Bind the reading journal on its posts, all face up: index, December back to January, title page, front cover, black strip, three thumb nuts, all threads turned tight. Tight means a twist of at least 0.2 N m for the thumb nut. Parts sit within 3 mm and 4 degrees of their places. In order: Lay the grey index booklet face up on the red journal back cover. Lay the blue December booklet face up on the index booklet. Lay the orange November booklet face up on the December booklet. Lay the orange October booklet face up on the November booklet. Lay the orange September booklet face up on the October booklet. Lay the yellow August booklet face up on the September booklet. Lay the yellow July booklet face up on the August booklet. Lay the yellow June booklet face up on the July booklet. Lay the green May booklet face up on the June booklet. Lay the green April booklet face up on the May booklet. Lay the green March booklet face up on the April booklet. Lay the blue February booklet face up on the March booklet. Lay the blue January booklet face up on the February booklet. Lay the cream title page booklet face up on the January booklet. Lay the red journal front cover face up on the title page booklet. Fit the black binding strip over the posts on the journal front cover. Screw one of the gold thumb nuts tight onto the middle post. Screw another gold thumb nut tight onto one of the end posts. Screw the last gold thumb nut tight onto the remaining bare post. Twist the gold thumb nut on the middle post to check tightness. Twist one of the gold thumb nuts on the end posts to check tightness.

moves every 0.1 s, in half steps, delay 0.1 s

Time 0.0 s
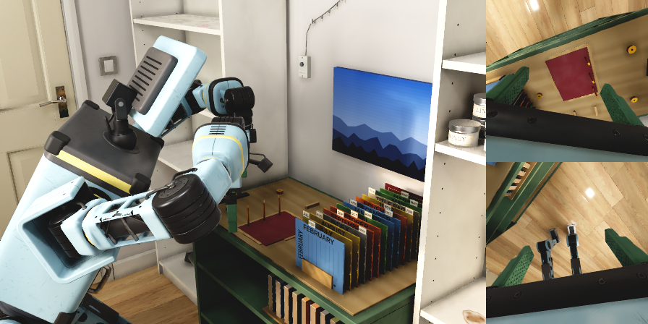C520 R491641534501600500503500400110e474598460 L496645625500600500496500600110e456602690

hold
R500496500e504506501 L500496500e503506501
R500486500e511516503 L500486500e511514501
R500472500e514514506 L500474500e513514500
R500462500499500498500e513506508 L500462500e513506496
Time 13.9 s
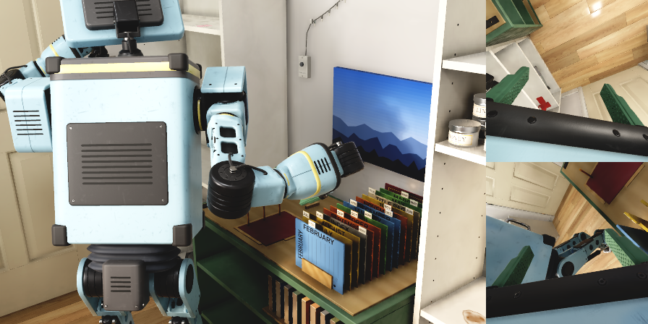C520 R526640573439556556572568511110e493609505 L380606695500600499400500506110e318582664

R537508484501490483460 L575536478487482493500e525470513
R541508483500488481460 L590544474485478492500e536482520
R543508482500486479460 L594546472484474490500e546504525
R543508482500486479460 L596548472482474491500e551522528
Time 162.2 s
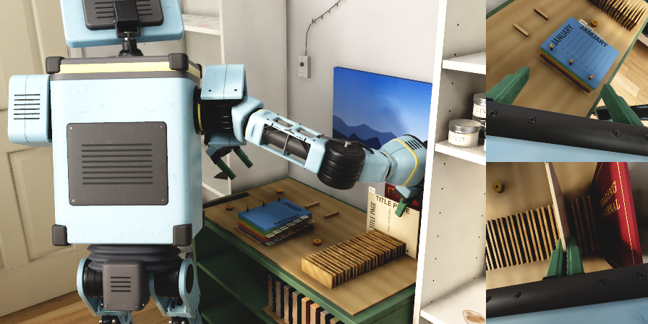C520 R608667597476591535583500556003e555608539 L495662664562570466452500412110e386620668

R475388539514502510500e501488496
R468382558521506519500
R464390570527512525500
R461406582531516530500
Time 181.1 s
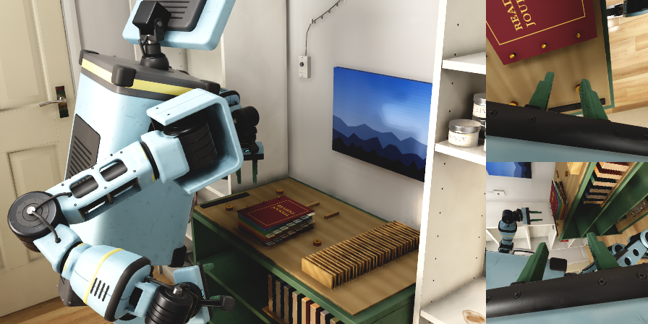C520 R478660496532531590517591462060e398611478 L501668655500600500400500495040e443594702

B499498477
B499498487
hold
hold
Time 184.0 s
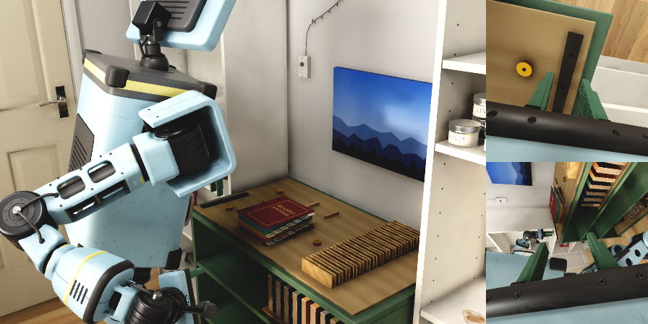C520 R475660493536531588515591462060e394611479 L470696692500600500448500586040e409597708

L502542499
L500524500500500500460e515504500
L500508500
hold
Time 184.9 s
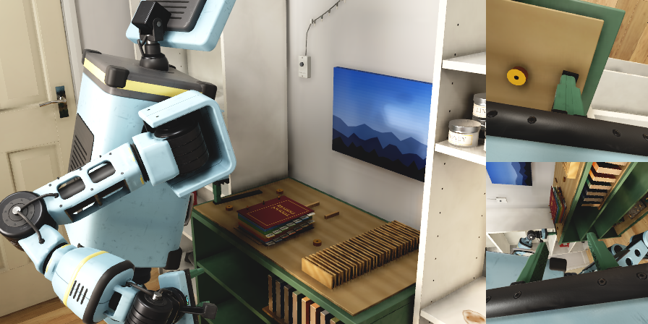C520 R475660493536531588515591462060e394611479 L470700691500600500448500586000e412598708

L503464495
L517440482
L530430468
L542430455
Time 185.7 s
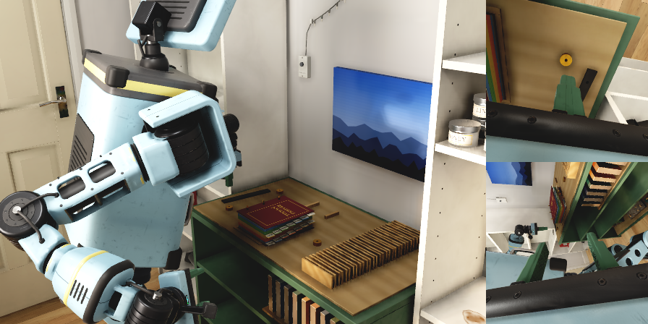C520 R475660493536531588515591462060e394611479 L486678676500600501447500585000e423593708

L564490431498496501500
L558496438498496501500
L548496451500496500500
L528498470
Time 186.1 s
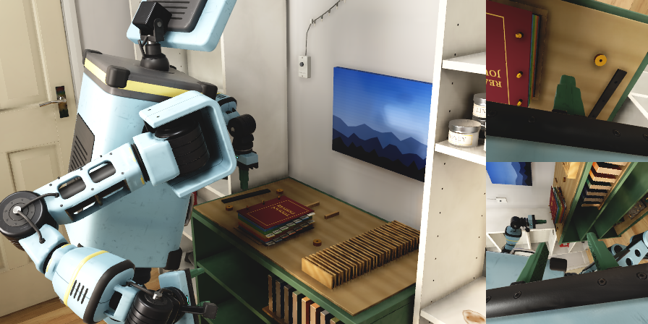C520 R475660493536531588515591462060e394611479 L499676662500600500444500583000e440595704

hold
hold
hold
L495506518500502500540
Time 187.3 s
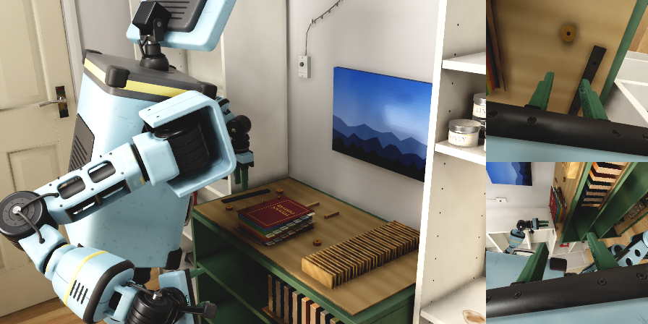C520 R475660493536531588515591462060e394611479 L492685692500600500451500587040e425595708

L485516559500506500500
L492510534
hold
hold
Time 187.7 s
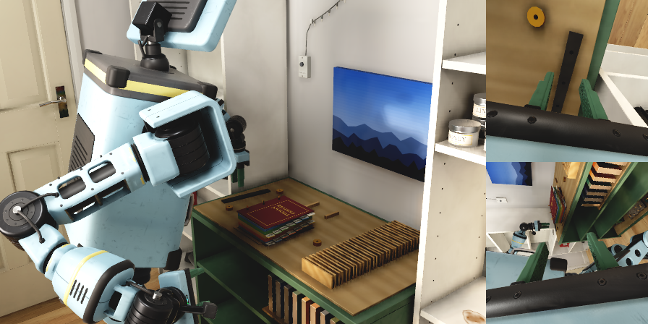C520 R475660493536531588515591462060e394611479 L490687700500600500453500588040e423595708

hold
hold
L501520502
L499542504500502500500
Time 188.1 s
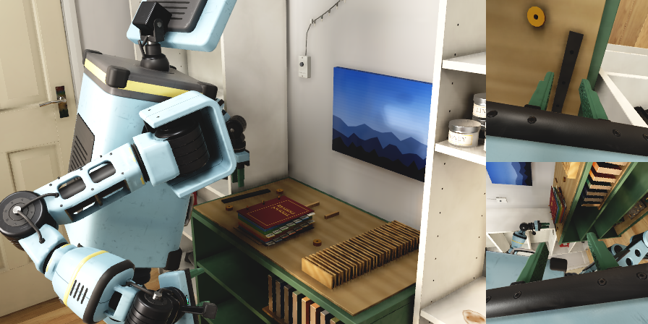C520 R475660493536531588515591462060e394611479 L490689700500600500453500588040e423596708

L499556503
L500556500
L500542500
L498524501502500499460
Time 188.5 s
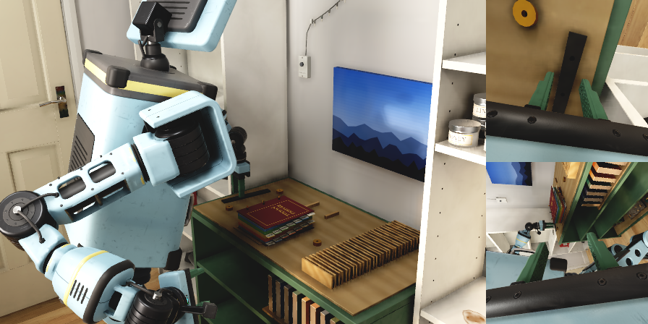C520 R475660493536531588515591462060e394611479 L490700701500600500454500589040e427601706

L500510500
hold
hold
L500496500
L501480497
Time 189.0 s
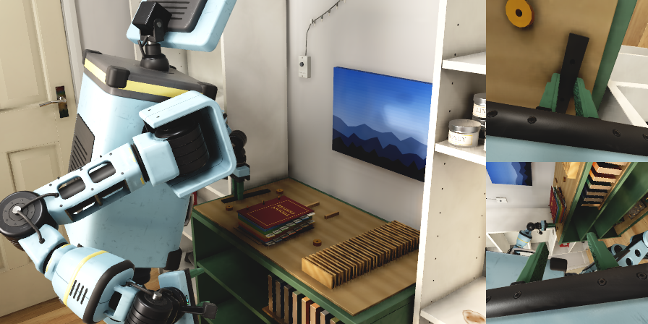C520 R475660493536531588515591462060e394611479 L489701700500600501454500589023e427602706

L502458493
L505436482e487468506
L507424470
L511426450
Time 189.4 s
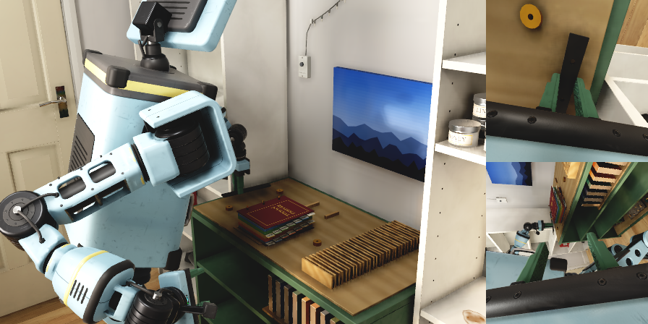C520 R475660493536531588515591462060e394611479 L491688697501600501454500589023e424596708

L514440433
L521456422
L523470415
L524484409498494501500e551498490
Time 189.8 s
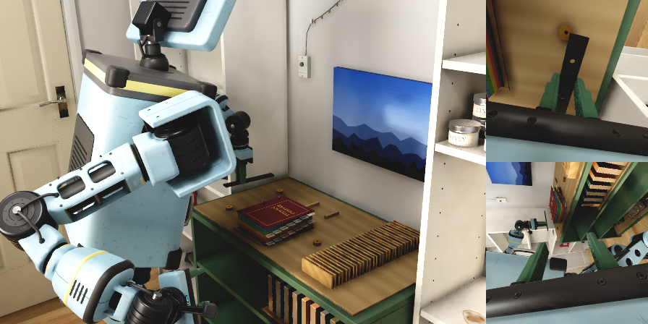C520 R475660493536531588515591462060e394611479 L495678680500600501454499589023e429593707

L521492407498488501500e556500486
L520496416500486500500
L517496434500486500500
L509500462
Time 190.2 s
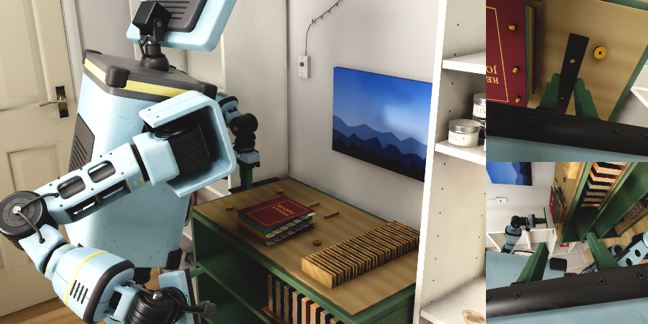C520 R475660493536531588515591462060e394611479 L499677663500600501445499584023e441594704

hold
L500500500
L501500502499498498500
hold
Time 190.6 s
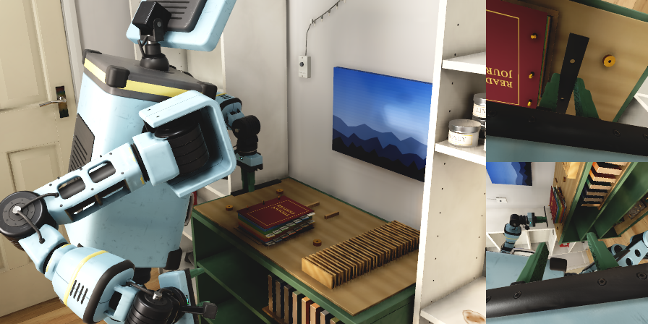C520 R475660493536531588515591462060e394611479 L499677661500600500445500583023e441594704

L500500500500500500500
L500500494
L511504467
L521510439
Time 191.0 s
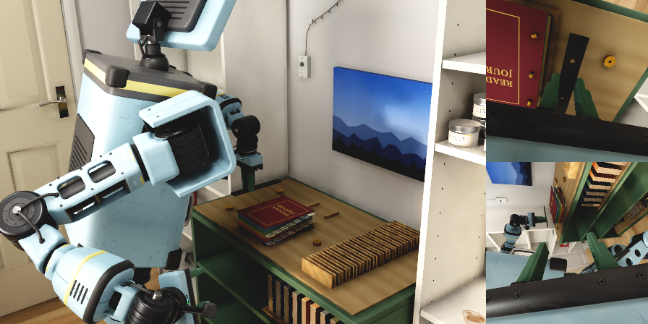C520 R475660493536531588515591462060e394611479 L500677658500600500444500583023e444595703

L523512434
L519514446
L511514469
L505510488
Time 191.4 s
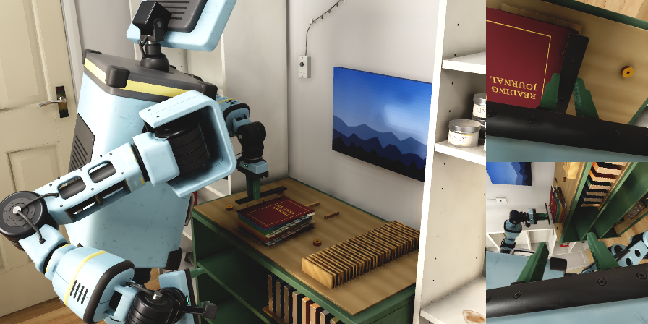C520 R475660493536531588515591462060e394611479 L504680648500600501444499583023e453599698

hold
L500502500
hold
hold
L500502500
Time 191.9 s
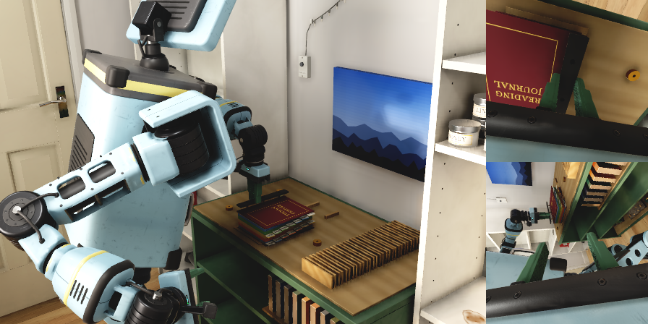C520 R475660493536531588515591462060e394611479 L505681647500600500444500583023e454599698

L500504500
L500506500
L500508500
L500508500
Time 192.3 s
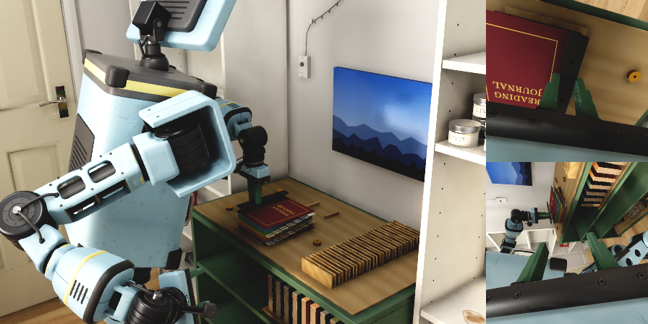C520 R475660493536531588515591462060e394611479 L504682647500600500444500583023e454600697

L500508500
L500506500
hold
hold
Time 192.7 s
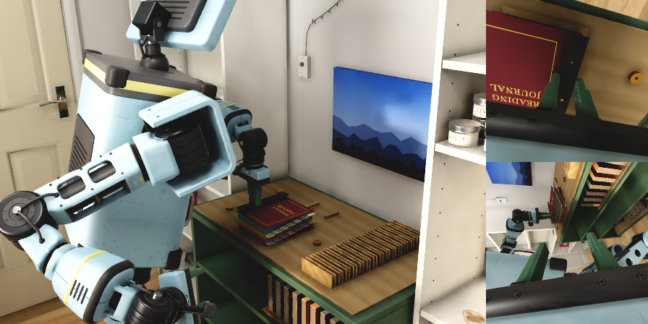C520 R475660493536531588515591462060e394611479 L504683647500600500444500583023e454600697

hold
L503500503
L504502505501498497500e503494501
hold
L500502500
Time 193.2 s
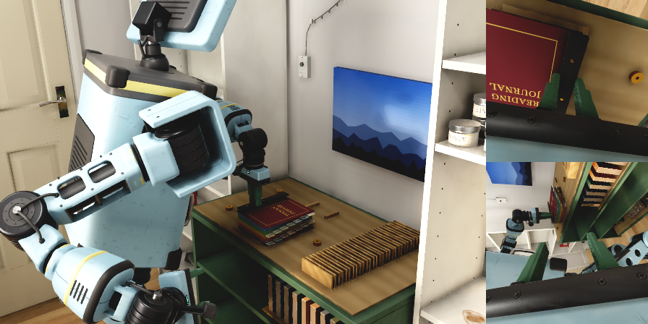C520 R475660493536531588515591462060e394611479 L505683647501600501444500583023e454600697

L501502497
L500502494
L499504496500498500500
L498504501498496501500
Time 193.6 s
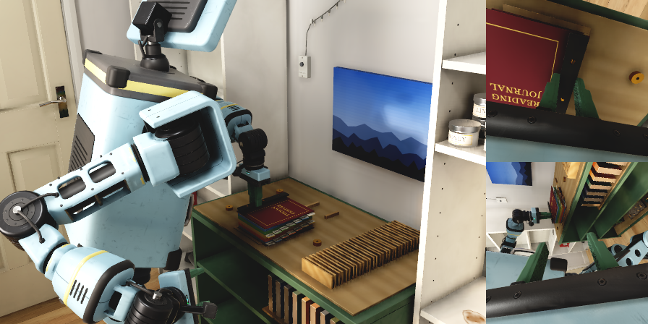C520 R475660493536531588515591462060e394611479 L505684647501600501443500582023e455600697

L499504503499498503500
L501504502499500503500
L500504500500504500500
L500506500500506500500
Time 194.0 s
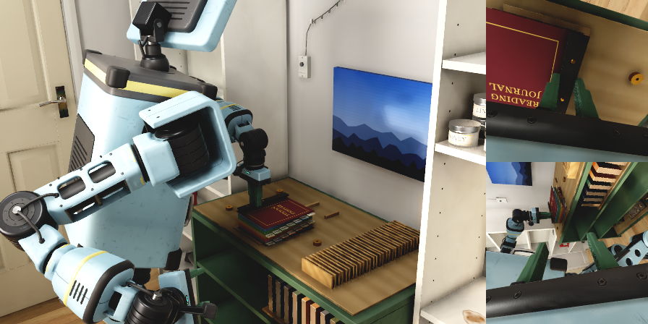C520 R475660493536531588515591462060e394611479 L505684647500600500444500583023e454600697

L500508500
L501512502500500500500
hold
hold
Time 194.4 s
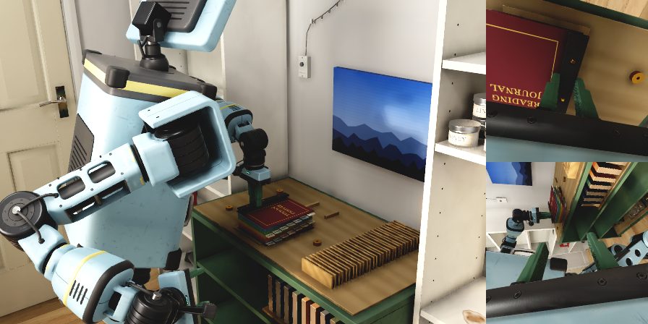C520 R475660493536531588515591462060e394611479 L505684647500600500444500583023e455600697

hold
L496504501500498500500
L494498502501498497500
hold
hold
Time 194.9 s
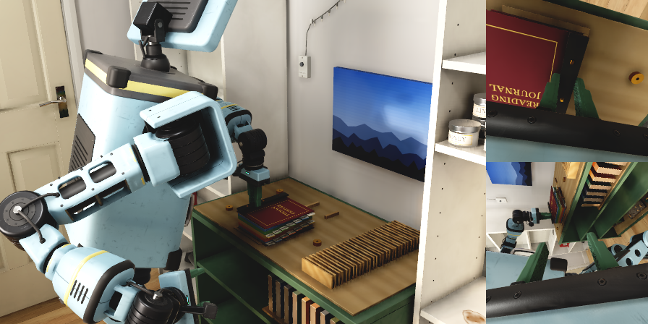C520 R475660493536531588515591462060e394611479 L504683647501600501444500583023e454600697

L501500502
L503502501
L504502501
L506502498
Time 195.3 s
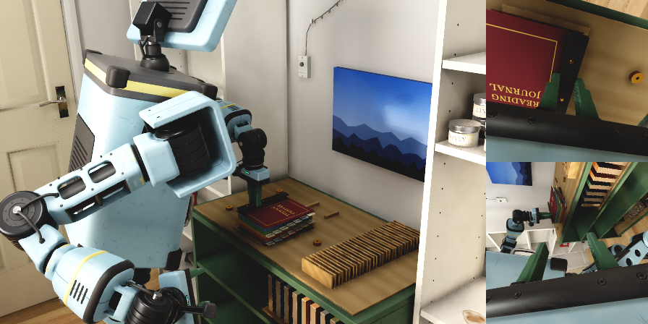C520 R475660493536531588515591462060e394611479 L505684647501600501444500583023e454600697

L504502499500502500500
L502502499500504500500
L500502500498502501500
L500502500498500501500
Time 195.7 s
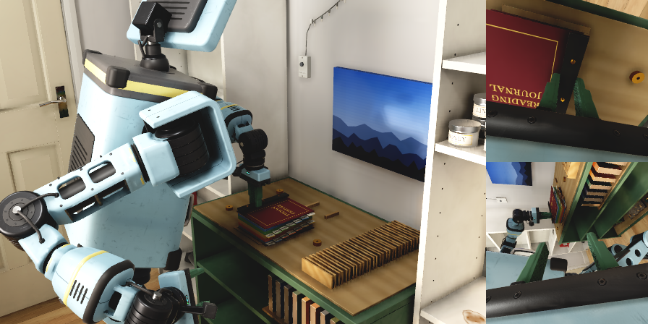C520 R475660493536531588515591462060e394611479 L505684647500600500444500583023e454600697

L500500500498496501500
L499500503500494500500
L499504503
L500508500500500500500
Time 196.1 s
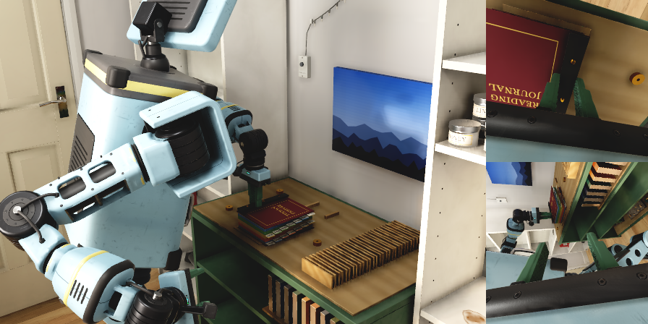C520 R475660493536531588515591462060e394611479 L505684647500600500443501582023e454600697

L500508500501500502500
L500502500
hold
hold
L500500500500500500515
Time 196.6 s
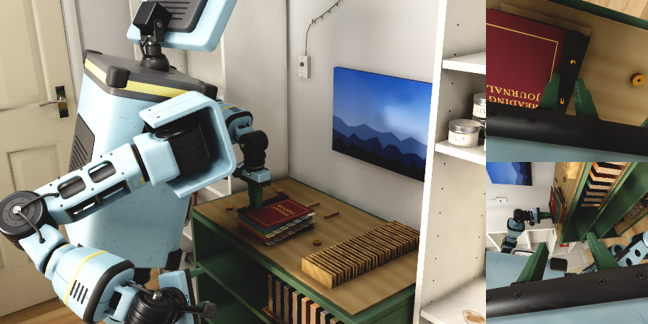C520 R475660493536531588515591462060e394611479 L505685647500600500443500582023e455601697

hold
hold
L500500500
L501490502
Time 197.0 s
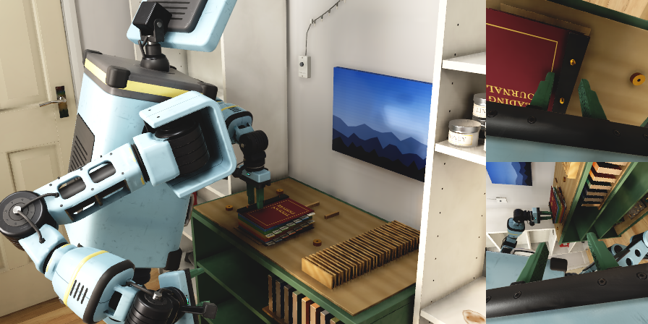C520 R475660493536531588515591462060e394611479 L505685647500600500443500582038e454601697

L501470504
L509462522500480500500
L519472553500444500500
L529484577500420500500
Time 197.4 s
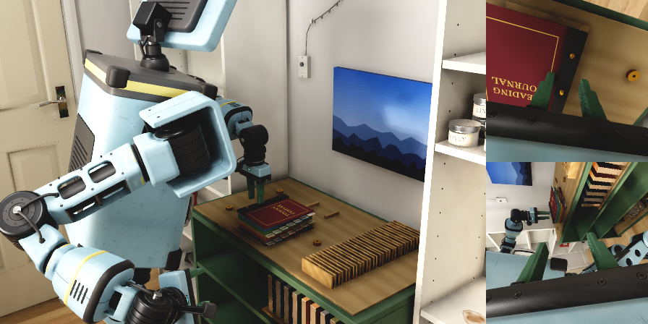C520 R475660493536531588515591462060e394611479 L507679653500600500429500570038e452598699

L532492586500412500500e478492511
L532500588500412500500e485496507
L532508588500412500500e490504503
L532516586500412500500e497510499
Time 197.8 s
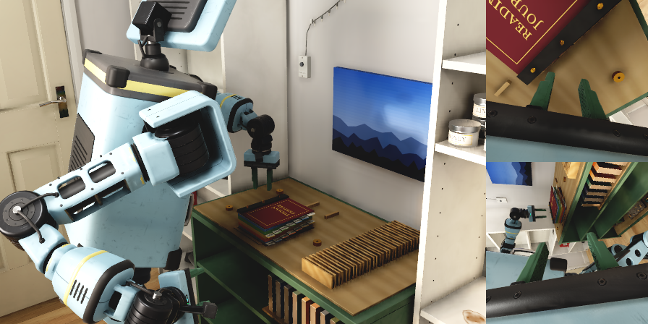C520 R475660493536531588515591462060e394611479 L513678669500600500402500519038e448598701

L533516584500414500500
L533518584500414500500
L531520585500412500500
L531520585502412499500
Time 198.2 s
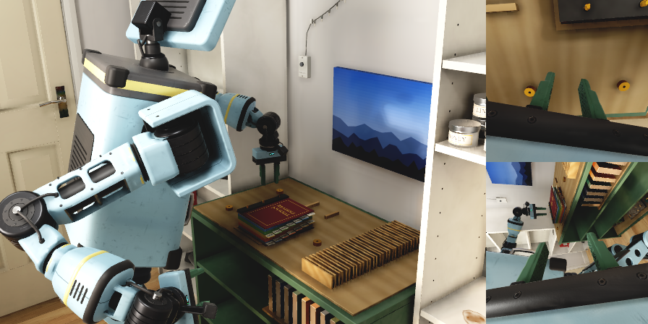C520 R475660493536531588515591462060e394611479 L520682688499600499411499454038e450601699

L533520584502412499500
L531518578500414500500
L526514569500414500500
L517510547502434499500
